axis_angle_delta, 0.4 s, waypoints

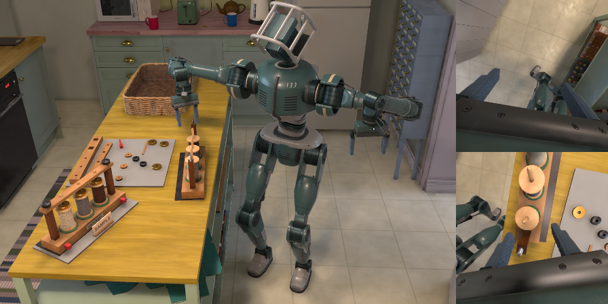R 358 -317 205, 17 20 -97, 76 -65 0, 67. L 289 441 219, 0 1 -100, 48 -87 -1, 110. Base. Camera 1911 735 1179, -75 -41 -52, -47 88 -3

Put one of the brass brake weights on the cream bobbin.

right position: -1.1 -4.8 1.7; rotation: -0.01 0.01 -1.00 17.1
left position: 0.0 0.0 0.0
base: 0.0 0.0 0.0
